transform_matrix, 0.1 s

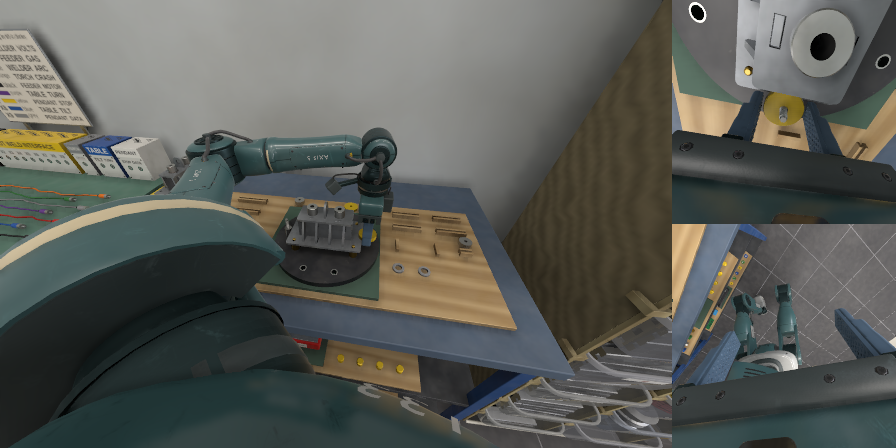R 303 -180 344, 0 0 -100, 0 -100 0, 110. L 408 321 73, -1 0 -100, 77 64 -1, 47. Base. Head 49 40. Camera 85 64 440, 50 58 -64, 76 -65 0
right matrix: 1.000 0.000 0.000 0.303 0.000 -1.000 0.000 -0.180 0.000 0.000 -1.000 0.344; gripper: 0.110
left matrix: -0.635 0.772 -0.010 0.408 0.772 0.635 0.000 0.321 0.007 -0.008 -1.000 0.073; gripper: 0.047
base: 0.000 0.000 0.000
head: 0.857 0.697

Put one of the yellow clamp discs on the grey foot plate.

left matrix: -0.635 0.772 -0.013 0.408 0.773 0.635 0.003 0.320 0.010 -0.008 -1.000 0.072; gripper: 0.058
